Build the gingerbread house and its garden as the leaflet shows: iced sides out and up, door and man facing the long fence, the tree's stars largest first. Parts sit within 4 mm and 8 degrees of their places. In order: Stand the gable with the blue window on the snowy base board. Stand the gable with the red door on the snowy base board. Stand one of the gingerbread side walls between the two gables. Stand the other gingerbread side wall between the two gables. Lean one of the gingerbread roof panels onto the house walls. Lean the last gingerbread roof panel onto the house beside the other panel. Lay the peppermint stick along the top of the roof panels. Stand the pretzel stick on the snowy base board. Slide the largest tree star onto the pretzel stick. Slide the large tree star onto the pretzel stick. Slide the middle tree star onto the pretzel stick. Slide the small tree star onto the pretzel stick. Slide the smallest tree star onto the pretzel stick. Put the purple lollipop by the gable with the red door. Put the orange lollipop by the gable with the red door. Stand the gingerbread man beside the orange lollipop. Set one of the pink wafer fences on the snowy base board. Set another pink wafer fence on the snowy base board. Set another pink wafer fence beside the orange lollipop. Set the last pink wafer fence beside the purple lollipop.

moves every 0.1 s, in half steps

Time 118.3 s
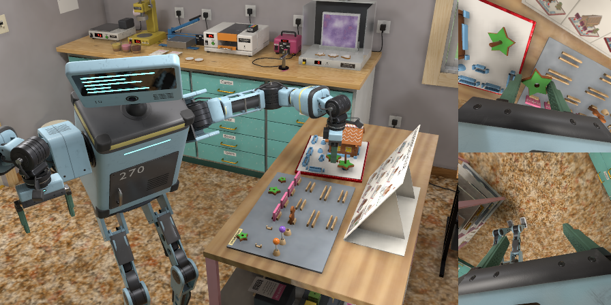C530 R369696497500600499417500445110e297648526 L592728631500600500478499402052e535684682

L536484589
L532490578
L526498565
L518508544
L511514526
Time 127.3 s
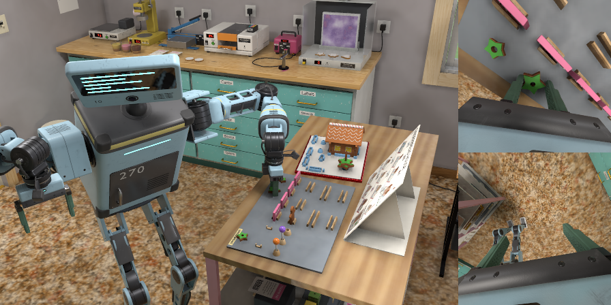C530 R369696497500600499417500445110e297647526 L533755614500600499509499400044e529689690

L505470502
L513458505500496500500
L537450515500488500500
L562448524502482499500
L581454534502476499500
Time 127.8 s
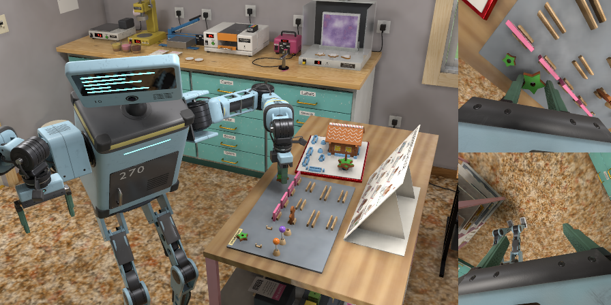C530 R369696497500600499417500445110e297647526 L543742618500600499519499402044e527689693

L591464538502472499500e492508507
L596472541500470500500e497508503
L598474540502470499500e503502497
L596474541502470499500
L598474540501470497500
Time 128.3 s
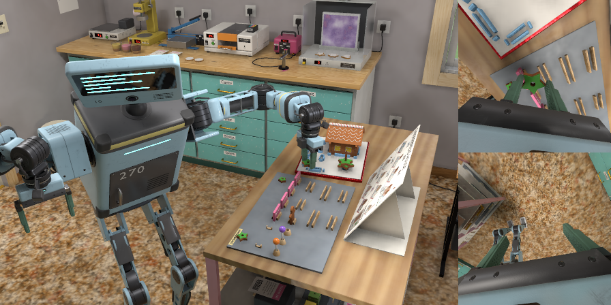C530 R369696497500600499417500445110e297647526 L569734629499600499546500411044e527690693

L597476542501470497500
L598476540501472497500
L596476541502472499500
L593478538502472499500
L583484533503474497500
